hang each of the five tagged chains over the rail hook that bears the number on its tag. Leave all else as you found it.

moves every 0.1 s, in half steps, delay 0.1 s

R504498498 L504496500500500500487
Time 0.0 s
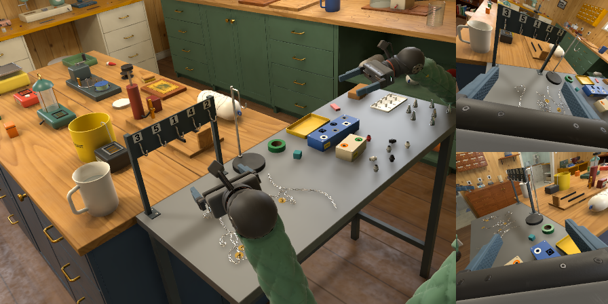C532 R580650571404519478477498597110e723714629 L477643450465525590591486539110e540744377

L507502501498500501500
R503496501 L515510504496500500474
R503496501 L529526510490502498500
L545542518480504496487
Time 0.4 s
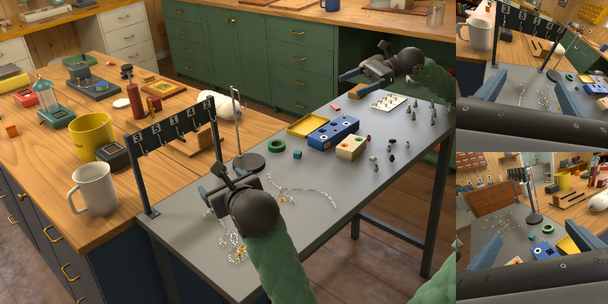C532 R580650571404519478477498597110e723714629 L478645451465527590591487540084e541744377

L554554523473506495500
L558558523468508494487
L555558520465508493500
L550554520463508494488
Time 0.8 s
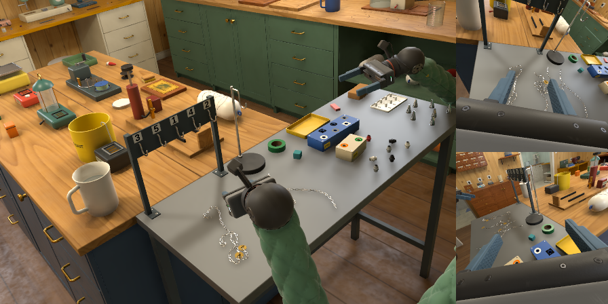C532 R580650571404519478477498597110e723714629 L489657455470546584592491538058e544744370

L548552521464508495500
L546552520464508495494e497446436
L546556520465508493500e498434429
L546556520465508493500e495438445
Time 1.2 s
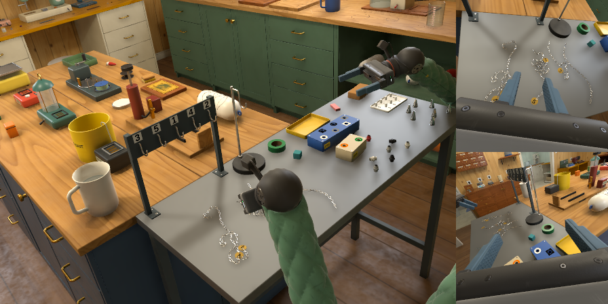C532 R580650571404519478477498597110e723714629 L499671460478569569594496534040e544733356

L546562522465508493500
L546570526465508493500e489444465
L541572524469508495500e493428450
L532566520476506496500e496434455
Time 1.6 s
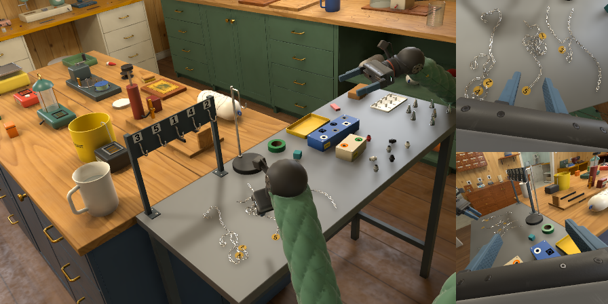C532 R580650571404519478477498597110e723714629 L507683465484583553595499530040e543725350

L523554515486504498500
L510534511
L504516507
hold
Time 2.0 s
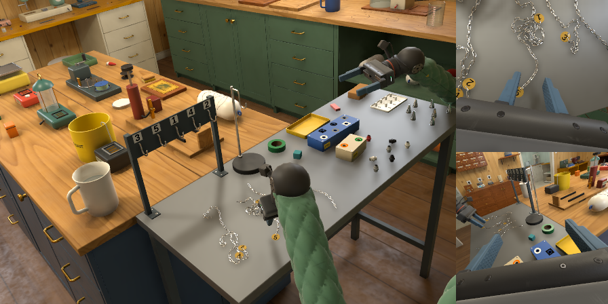C532 R580650571404519478477498597110e723714629 L510694468486588546596500528040e544718344

hold
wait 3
L504494500
hold
hold
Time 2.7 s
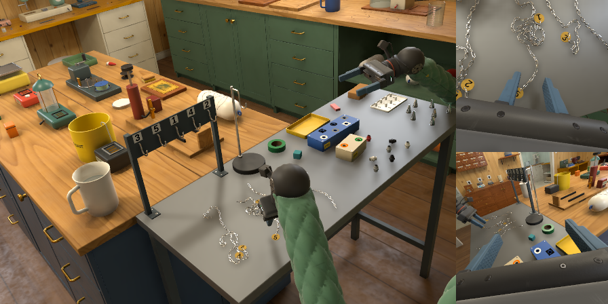C532 R580650571404519478477498597110e723714629 L510694468486588546596500528040e544719344

L504496498
hold
L502496499500500500482
L503500501500502500500
L502502504500504500500
L502504504500504500500
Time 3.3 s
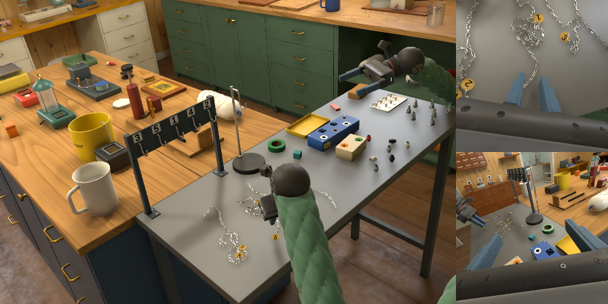C532 R580650571404519478477498597110e723714629 L510694468487588546596500528021e544719344

L501504502500504500500
L503504501500506500500
L503504501500506500500
L501504502500506500500
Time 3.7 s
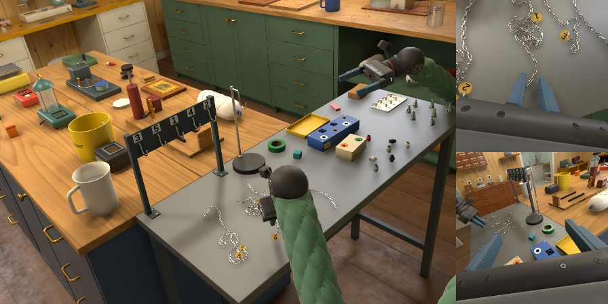C532 R580650571404519478477498597110e723714629 L510696469489588546597500524022e544719344

L501504502500504500500
L503506501500504500500
L503508501500504500500
L502508499
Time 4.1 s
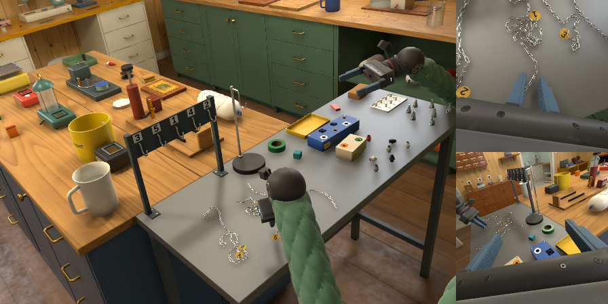C532 R580650571404519478477498597110e723714629 L510697469490588547598500521022e545720345

L502508499
L504508500
L504508500
L502508499
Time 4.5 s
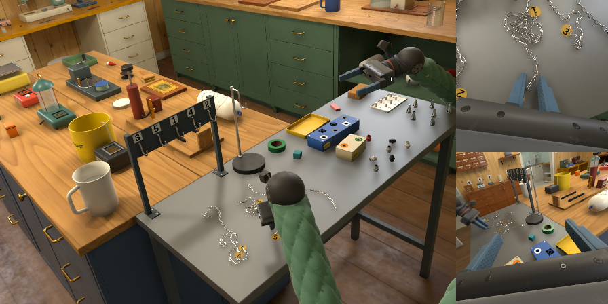C532 R580650571404519478477498597110e723714629 L510700470491588547598500520022e546722344

L502496499
hold
hold
hold
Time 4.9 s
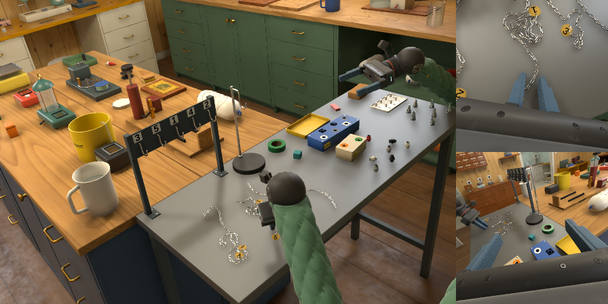C532 R580650571404519478477498597110e723714629 L510700470491588547598500520022e546722344

hold
hold
L502496499500500500478
hold
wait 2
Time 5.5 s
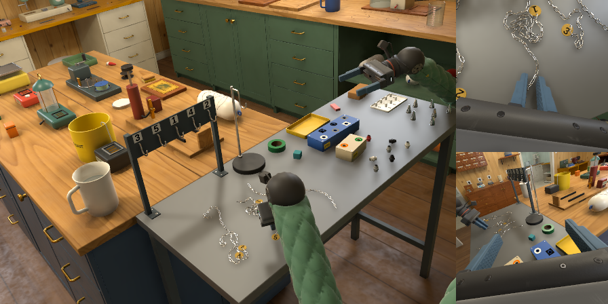C532 R580650571404519478477498597110e723714629 L510700469491588547598499520005e546722344

hold
hold
L502486504
L499470507
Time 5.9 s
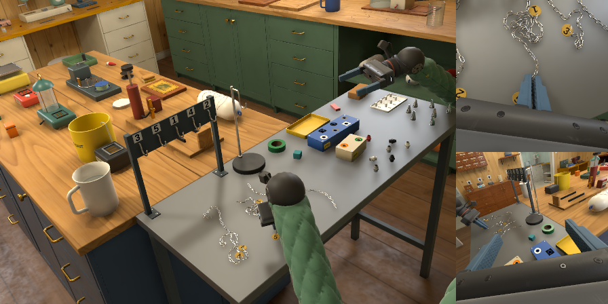C532 R580650571404519478477498597110e723714629 L510700469491588547598499520005e546722344

L492444515
L487422524
L482404531501494502500
L482398536502488504500
